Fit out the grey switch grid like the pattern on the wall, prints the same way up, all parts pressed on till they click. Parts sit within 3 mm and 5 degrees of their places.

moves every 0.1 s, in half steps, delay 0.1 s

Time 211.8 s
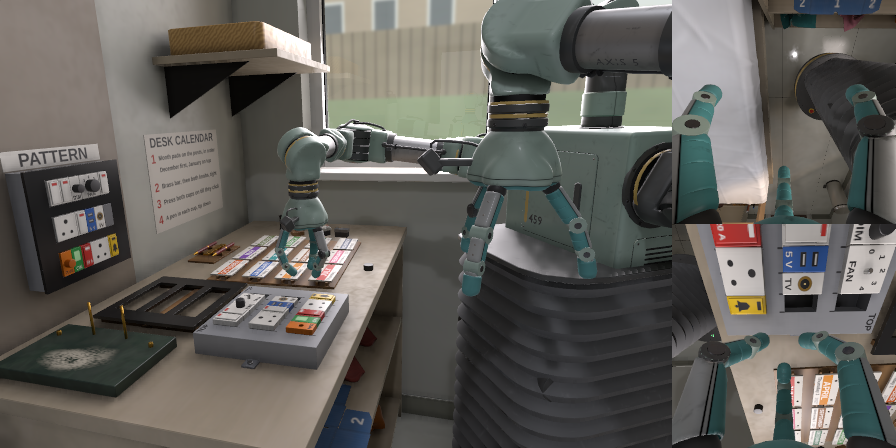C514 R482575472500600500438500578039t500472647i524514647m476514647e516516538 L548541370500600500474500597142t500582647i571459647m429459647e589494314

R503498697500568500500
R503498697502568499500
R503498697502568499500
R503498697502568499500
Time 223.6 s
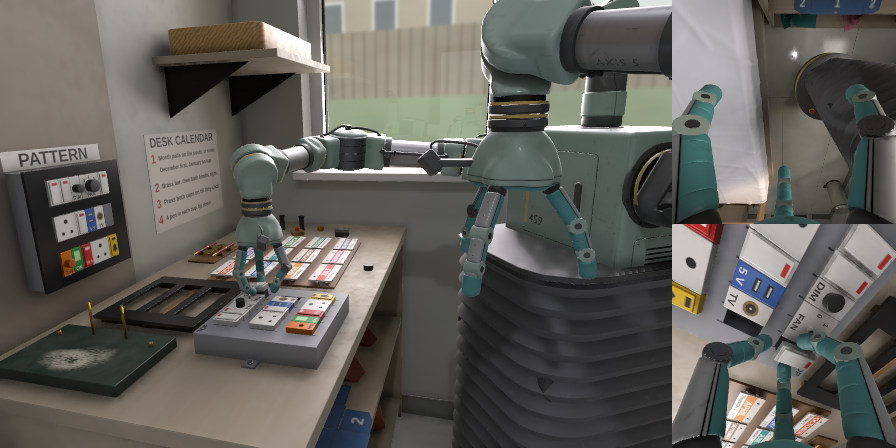C514 R460582458500600500404500526035t500476646i523513647m478513647e507518511 L548541370500600500474500597142t500582647i571459647m429459647e589494314

R502490501i499500500
R502478501i499499500
R502468501t500504500i496497500m504497500
R502464501i496497500
R499470502t500504500i496498500m504497500
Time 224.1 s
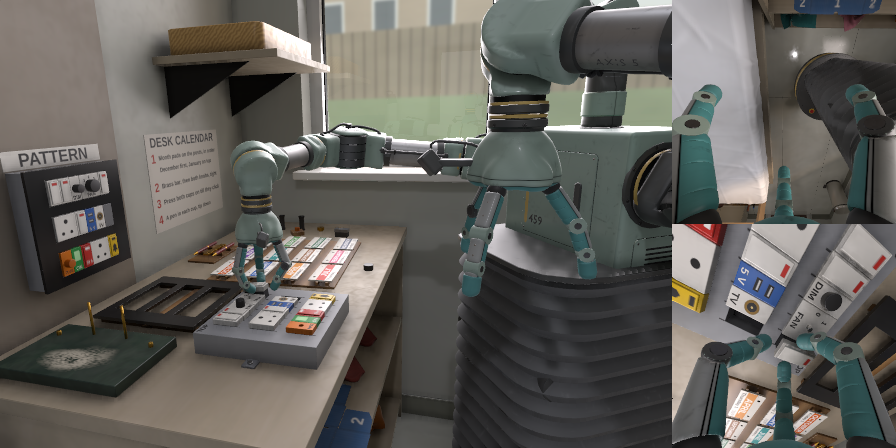C514 R460579458500600500404500526030t500477646i521512647m480512647e507516511 L548541370500600500474500597142t500582647i571459647m429459647e589494314

R493480504t500504500i495498500m505497500
R487490506t500504500i495498500m505497500
R483494507t500504500i495497500m505497500
R485496506t500504500i495497500m505497500
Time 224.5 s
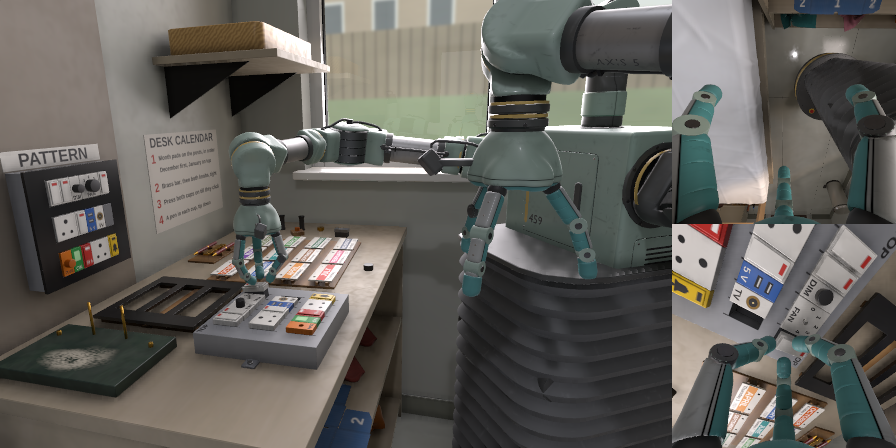C514 R459576459500600500404500526019t500482646i515509647m485508647e507515510 L548541370500600500474500597142t500582647i571459647m429459647e589494314

Rt500504501i495497500m505497500
Rt500504501i495497500m505497500
Rt500505500i495497500m505497500
Rt500506500i495497500m505497500
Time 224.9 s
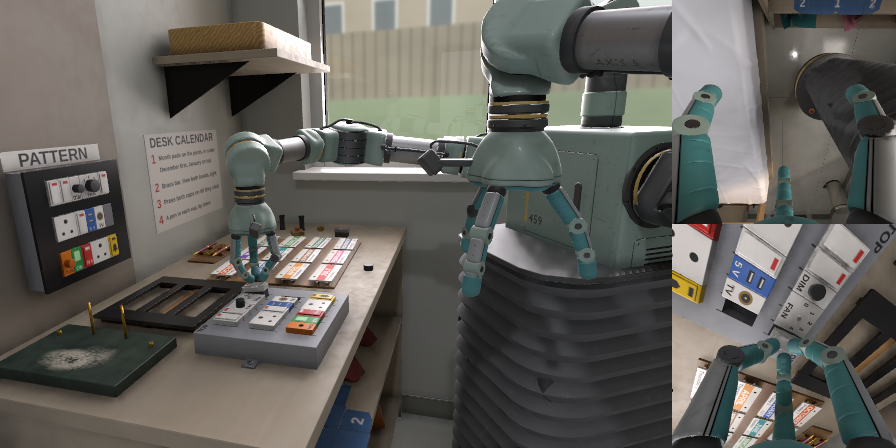C514 R457576459500600500404500526007t500487647i510506647m491505647e507515510 L548541370500600500474500597142t500582647i571459647m429459647e589494314

Rt500506499i495497499m505497499
Rt500506499i496497499
Rt500506497i492495495m509495495
Rt500504497i494496496m507496496
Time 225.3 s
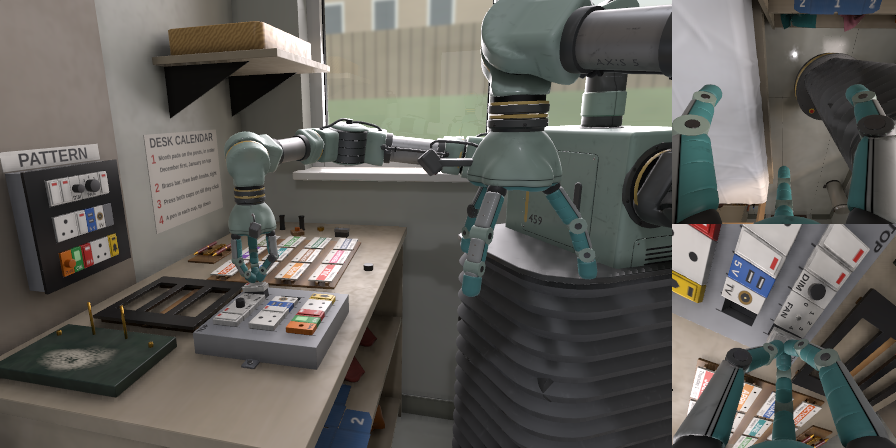C514 R457576459500600500404500526000t500492647i507503647m494503647e507515510 L548541370500600500474500597142t500582647i571459647m429459647e589494314

Rt500504498i494496497
hold
R502504501
R502516501
R502528501
R501534502
R501538502t500511494i485492491m515492491
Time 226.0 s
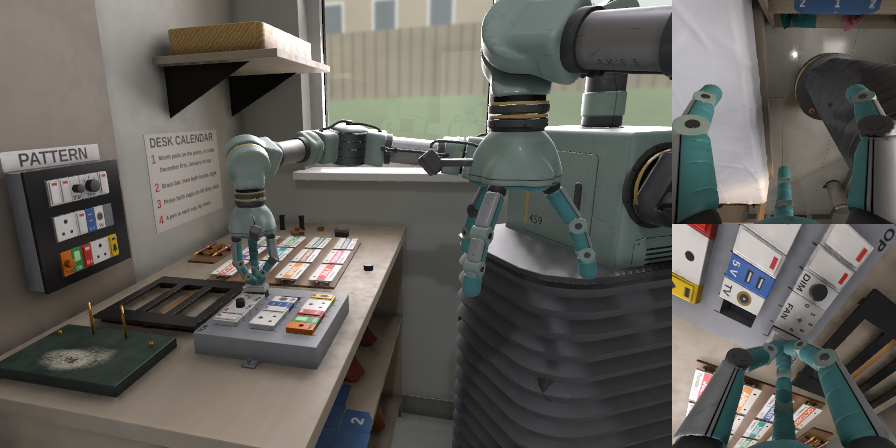C514 R457578459500600500404500527000t500492647i506503647m494503647e507516510 L548541370500600500474500597142t500582647i571459647m429459647e589494314

R501546502t500526482i468482471m532482471
R501542502t500537468i458477449m543476448
R502540501t500538466i457476445m544476444
Rm543476445
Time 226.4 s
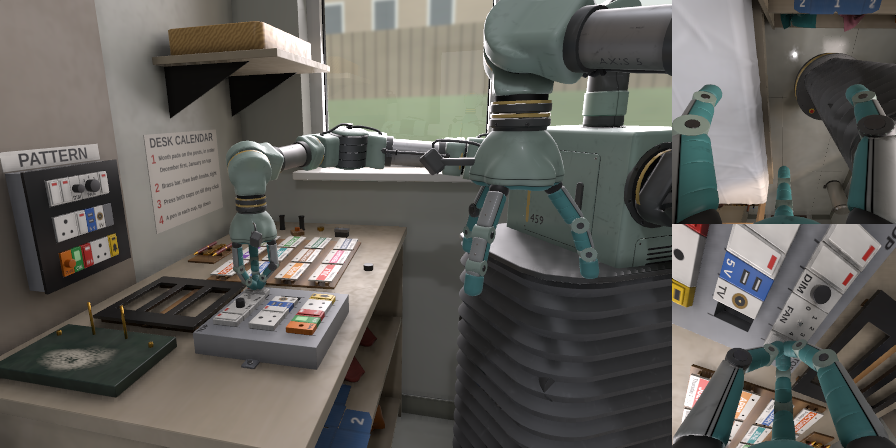C514 R457581459499600500404499527000t500494646i505502646m495502646e506518510 L548541370500600500474500597142t500582647i571459647m429459647e589494314

hold
Ri458476446
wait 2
R501514504
R501498504t500536468i459477448m543476447
R503484503t500525480i468482466m533482466
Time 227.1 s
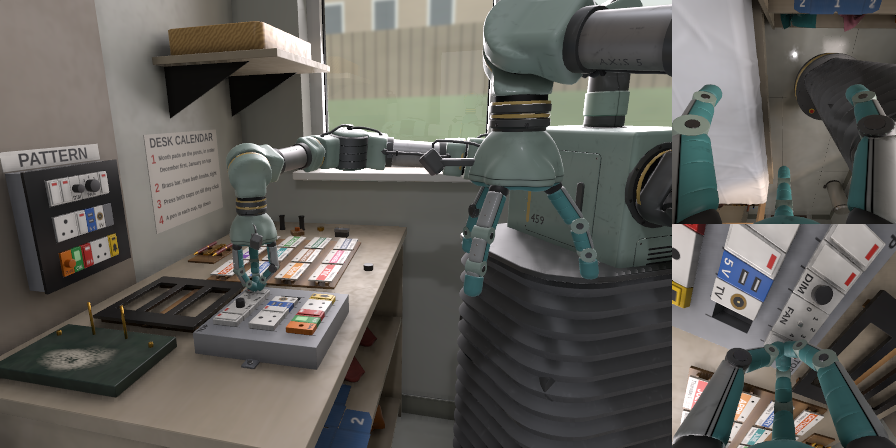C514 R457581459500600500404500527000t500494645i505502646m495502646e506518509 L548541370500600500474500597142t500582647i571459647m429459647e589494314

R506474505t500500495i495497491m506497491
R518474518500502500500t500480501i517510500m483511500
R537480533t500479502i519512502m481512502
R565492564500506500500
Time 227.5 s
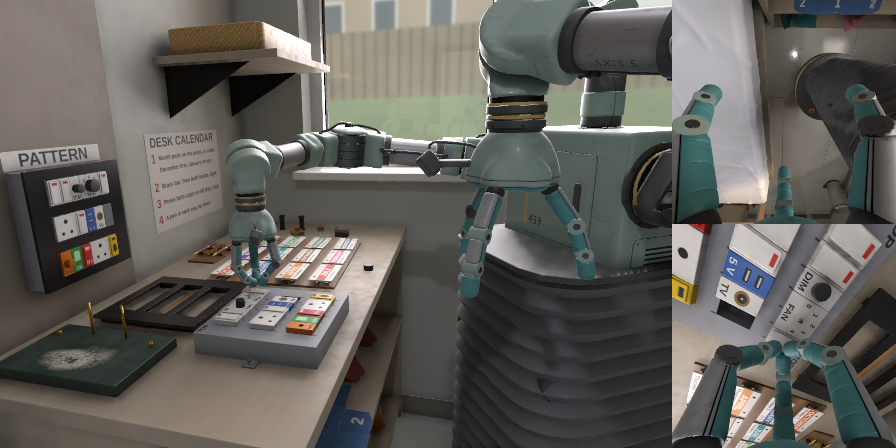C514 R458579461500600500404500527022t500479646i515509645m485509645e507516512 L548541370500600500474500597142t500582647i571459647m429459647e589494314

R592502592500508500500
R615506616500510500500m496502500e551512654
R630508631500512500500
R638508637500512500500
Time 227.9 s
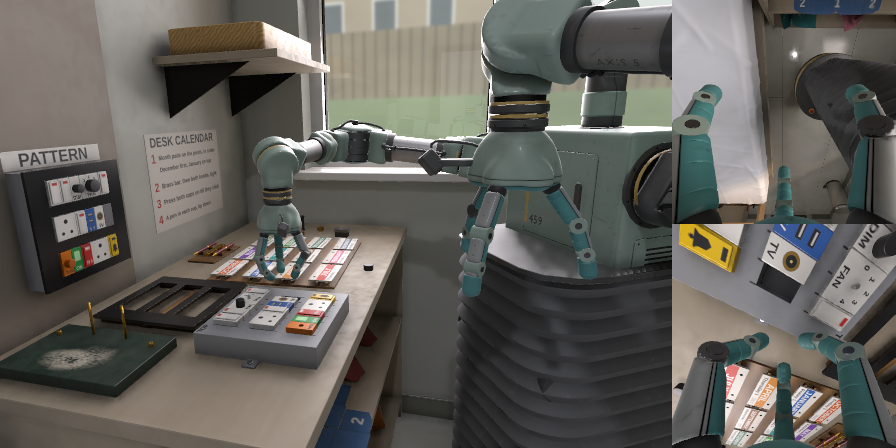C514 R476580479499600500405499532040t500472647i524514647m476514647e514516534 L548541370500600500474500597142t500582647i571459647m429459647e589494314

R641508640500512500500
R643508639499512498500
R643510639499512498500
R640510636499512498500
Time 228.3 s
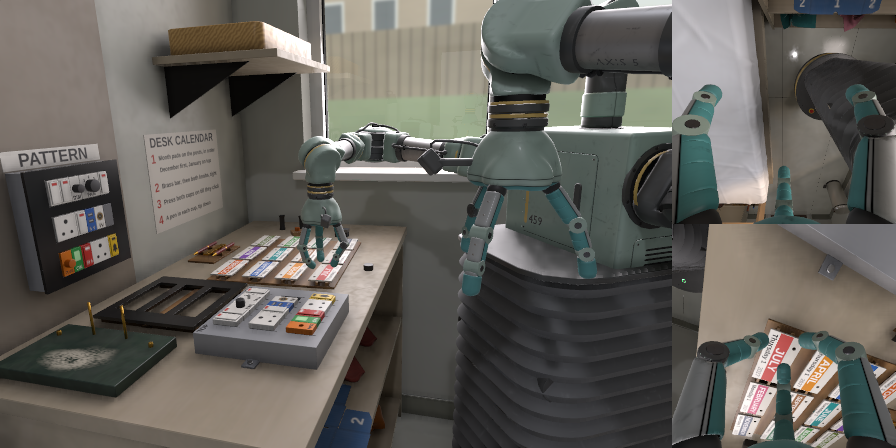C514 R495581498499600500407499538040t500472647i524514647m475514646e530519559 L548541370500600500474500597142t500582647i571459647m429459647e589494314

R634510632499512498500
R619514613501510498500
R597520590501508498500
R565526560502506499500
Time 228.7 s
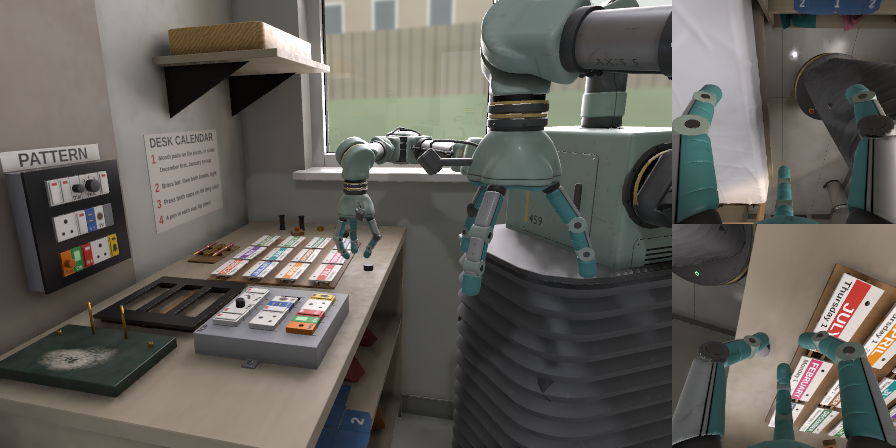C514 R513583517499600500410500543040t500472647i524514647m475514646e552524576 L548541370500600500474500597142t500582647i571459647m429459647e589494314

R537528535
R517522516
hold
hold
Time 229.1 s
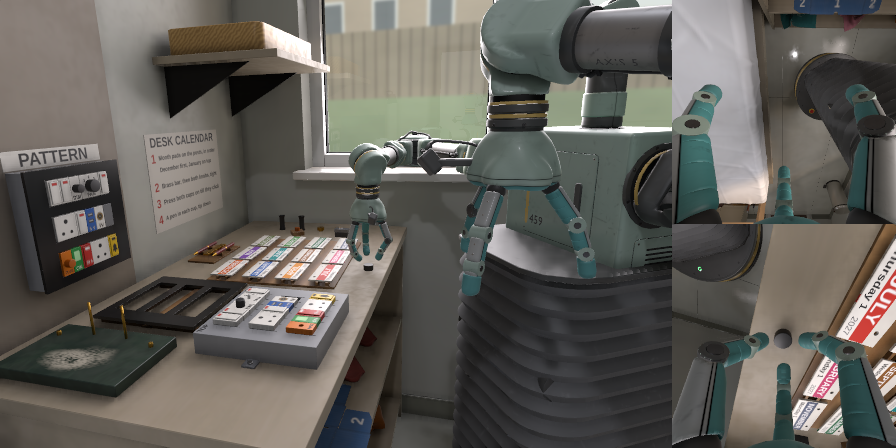C514 R518588521500600500410500544040t500472647i524514647m475514646e558526579 L548541370500600500474500597142t500582647i571459647m429459647e589494314

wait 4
R501498498
R499498496
hold
hold
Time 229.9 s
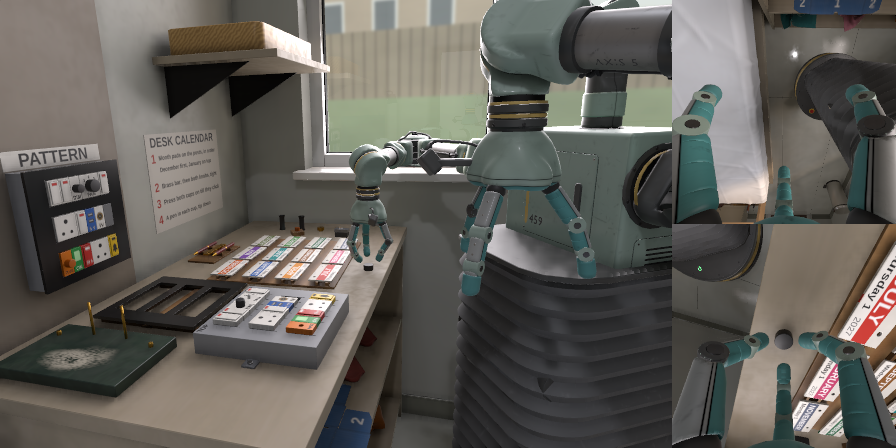C514 R518588521500600500410500544040t500472647i524514647m475514646e558526579 L548541370500600500474500597142t500582647i571459647m429459647e589494314

R502496499
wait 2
R504504501
R505512503499500498500
R505522503
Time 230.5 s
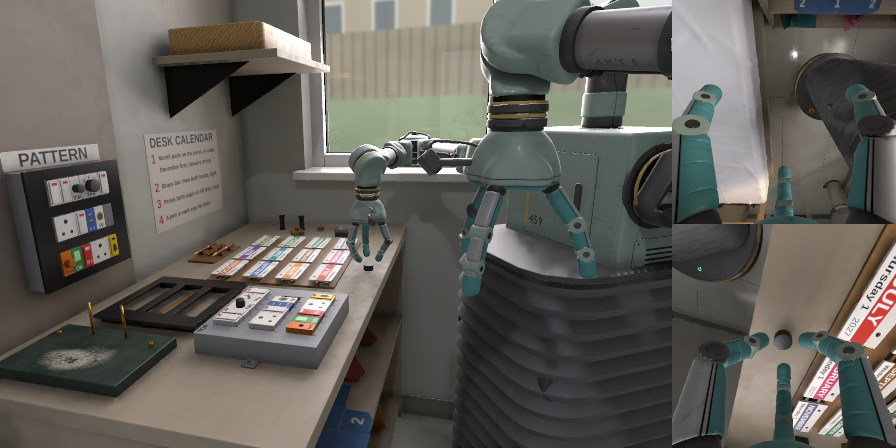C514 R518588521500600500410500544040t500472647i524514647m475514646e558526579 L548541370500600500474500597142t500582647i571459647m429459647e589494314

R504528501
R504526499
R502520499
R502512499
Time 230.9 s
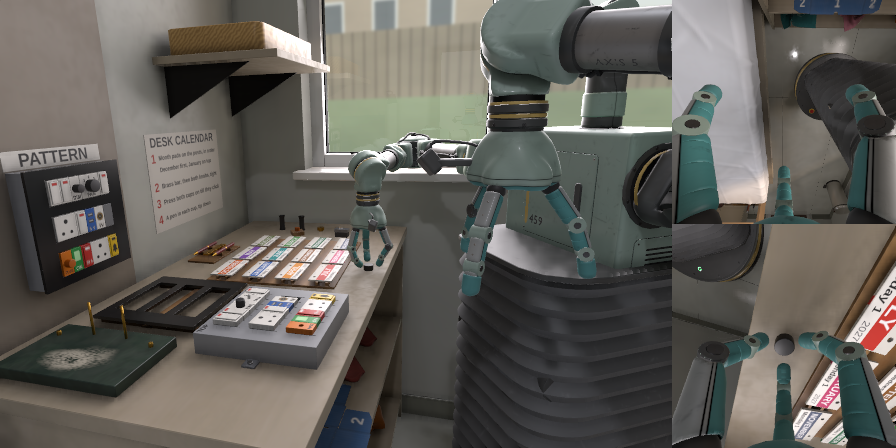C514 R518592521501600500410501545040t500472647i524514647m475514646e558527579 L548541370500600500474500597142t500582647i571459647m429459647e589494314

hold
hold
Rt500504500i496498500m504498500
Rt500505500i495497500
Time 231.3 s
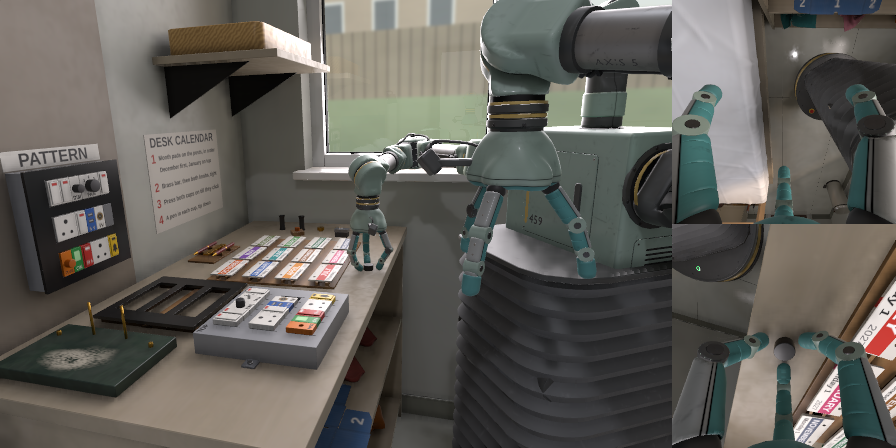C514 R518594521501600500410501544040t500472647i524514647m475514646e558527579 L548541370500600500474500597142t500582647i571459647m429459647e589494314

Rt500505500m504498500
R502496499t500505500i495497500m504498500
Rt500505500i495497500m504498500
Rt500505500i495497500m504498500
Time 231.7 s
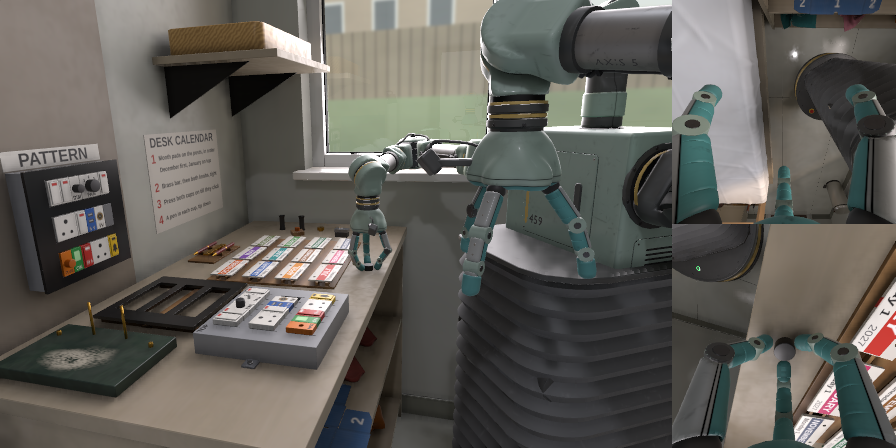C514 R518594521501600500410501544028t500479647i518511647m480511647e558527579 L548541370500600500474500597142t500582647i571459647m429459647e589494314

Rt500505500i495497500m504498500
Rt500501500i498499499m502499500
Rt500504498i494496496m506497497
Rt500507496i490494494m510494495
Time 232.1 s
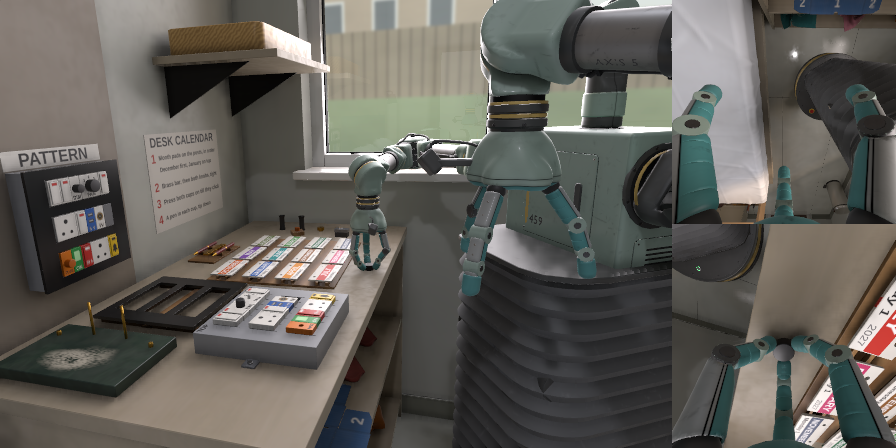C514 R518594521501600500410501544023t500481647i516509647m482510647e558527579 L548541370500600500474500597142t500582647i571459647m429459647e589494314

Rt500509496i488493494m511493494
hold
Ri489494495
hold
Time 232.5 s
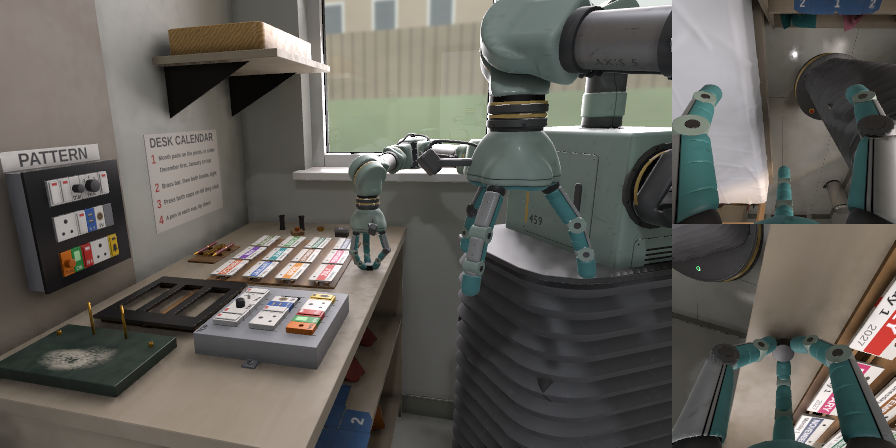C514 R518594521501600500410501544021t500482647i515508646m483509646e558527579 L548541370500600500474500597142t500582647i571459647m429459647e589494314

Rm511495495
hold
hold
R502484499
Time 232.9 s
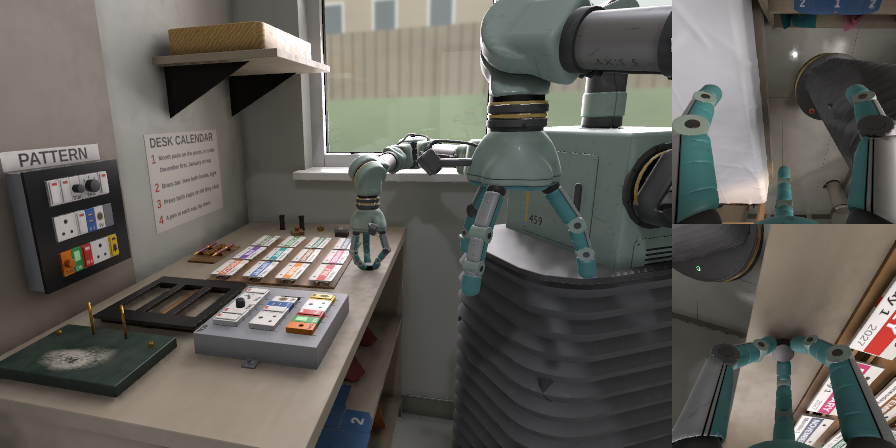C514 R518594521501600500410501544021t500482646i515508647m483510646e558527579 L548541370500600500474500597142t500582647i571459647m429459647e589494314

R499466496
R489428484501502502500
R473396466
R446388437500504500500
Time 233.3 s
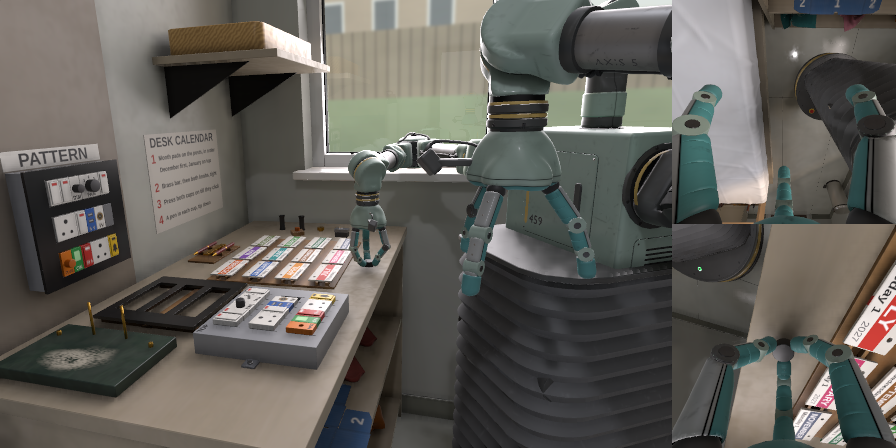C514 R517588521500600500411500545021t500482646i515508647m483510646e556525578 L548541370500600500474500597142t500582647i571459647m429459647e589494314

R421400408500506500500e387444427
R399432384500508500500
R387460369500508500500
R380482362500508500500
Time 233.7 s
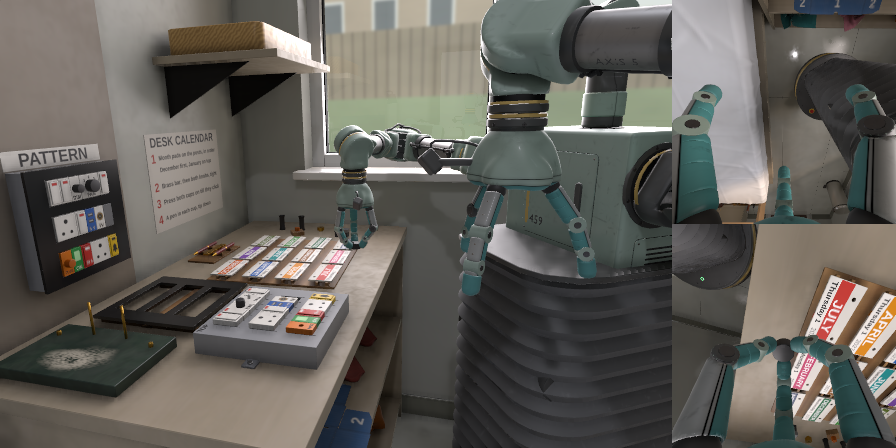C514 R505574507500600500412500548021t500482646i515508647m483510646e537518566 L548541370500600500474500597142t500582647i571459647m429459647e589494314

R377492359500508500500
R377498359501508502500
R377498359501510502500
R375498359499510502500t500508496i489495495m510493495
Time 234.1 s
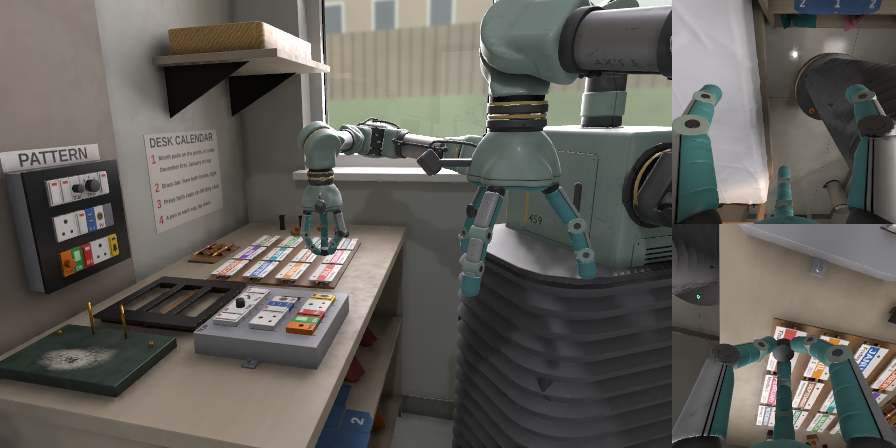C514 R486573486501600500414501551021t500482646i515508647m483510646e519514543 L548541370500600500474500597142t500582647i571459647m429459647e589494314

R375498359499508502500
R379498363499508502500
R385500371501508502500
R404508393
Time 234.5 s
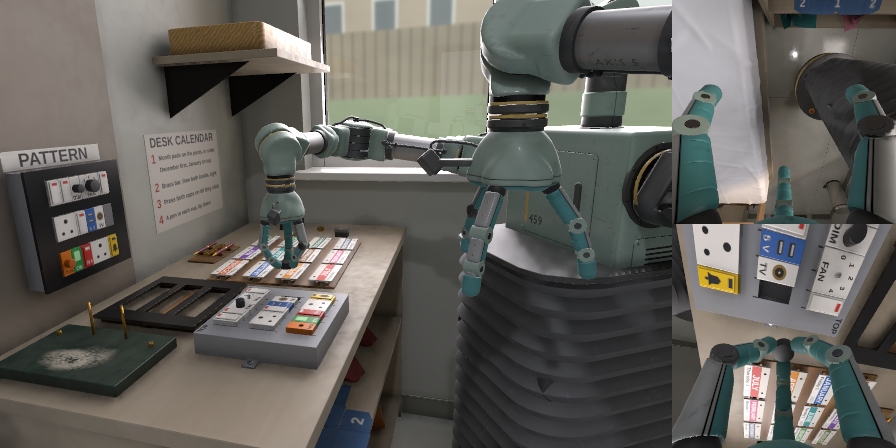C514 R466573464501600500417501555021t500482646i515509647m482509646e508514516 L548541370500600500474500597142t500582647i571459647m429459647e589494314

R425514416499506502500
R454522449
R476526474499502502500
R490520493t500506498i494496497m508496497
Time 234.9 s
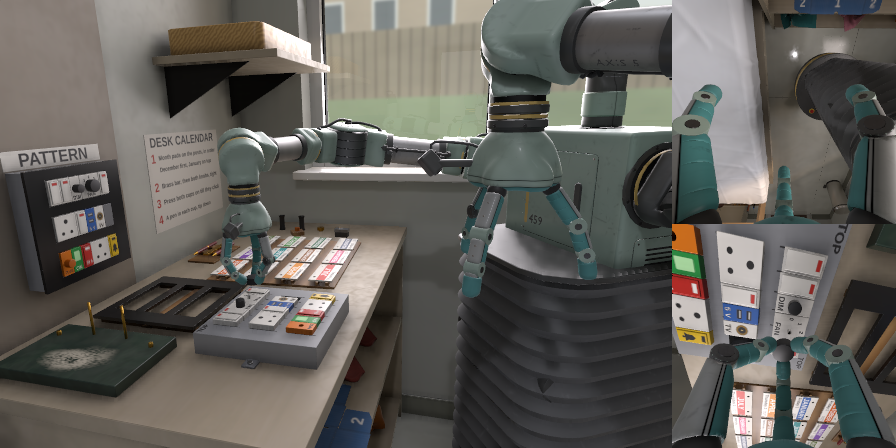C514 R455575451501600500419501558021t500482646i515509647m482509646e506516499 L548541369500600500474500597142t500582647i571459647m429459647e589494314

hold
hold
R502500501501500502500m508496496
hold
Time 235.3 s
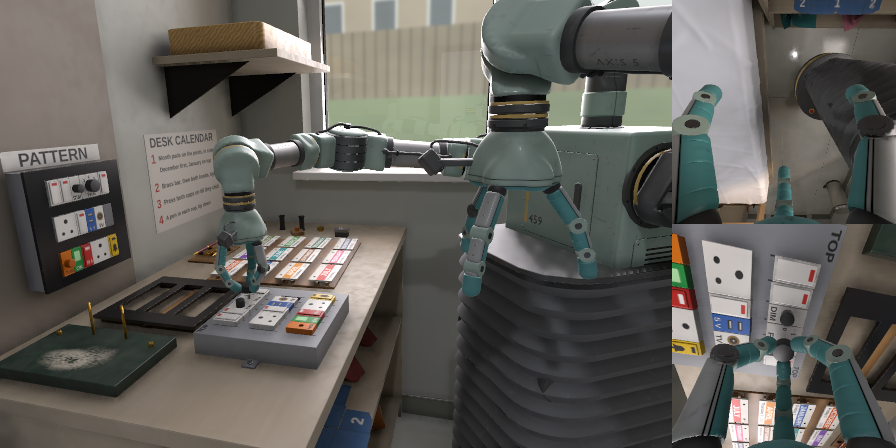C514 R454577450500600500419500558021t500482647i515509647m482510647e505517498 L548541370500600500474500597142t500582647i571459647m429459647e589494314

hold
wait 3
R503498503
hold
hold
